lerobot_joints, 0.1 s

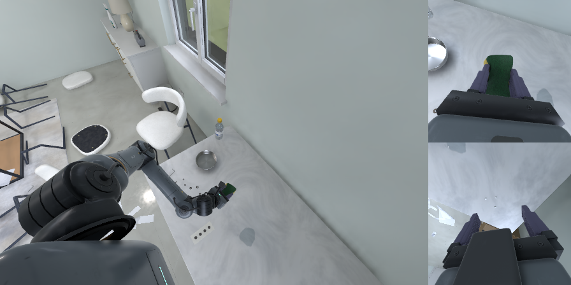R joints 89 66 -121 132 -65 -21 110, 290 -301 306, 0 0 -100, 65 -76 0, 94. L joints 18 44 -90 107 53 -55 -132, 382 190 178, 71 6 -70, 8 -100 -1, 45. Torso joints 637. Base. Head 54 57. Camera 201 57 1006, 31 44 -84, 81 -58 0
{"right_j1.pos": 88.8, "right_j2.pos": 66.4, "right_j3.pos": -121.0, "right_j4.pos": 131.5, "right_j5.pos": -65.0, "right_j6.pos": -20.8, "right_j7.pos": 109.9, "right_grip.pos": 100, "left_j1.pos": 18.0, "left_j2.pos": 43.7, "left_j3.pos": -90.3, "left_j4.pos": 106.6, "left_j5.pos": 52.7, "left_j6.pos": -54.9, "left_j7.pos": -132.0, "left_grip.pos": 47, "t1.pos": 636.7, "forward.pos": 0.0, "left.pos": 0.0, "turn_left.pos": 0.0, "pan.pos": 54.3, "tilt.pos": 57.4}

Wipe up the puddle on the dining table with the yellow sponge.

{"right_j1.pos": 88.8, "right_j2.pos": 66.5, "right_j3.pos": -121.0, "right_j4.pos": 131.5, "right_j5.pos": -65.0, "right_j6.pos": -20.8, "right_j7.pos": 109.8, "right_grip.pos": 100, "left_j1.pos": 18.0, "left_j2.pos": 37.4, "left_j3.pos": -91.1, "left_j4.pos": 99.6, "left_j5.pos": 48.4, "left_j6.pos": -51.6, "left_j7.pos": -130.9, "left_grip.pos": 46, "t1.pos": 636.7, "forward.pos": -0.1, "left.pos": 0.1, "turn_left.pos": 0.0, "pan.pos": 54.3, "tilt.pos": 57.4}
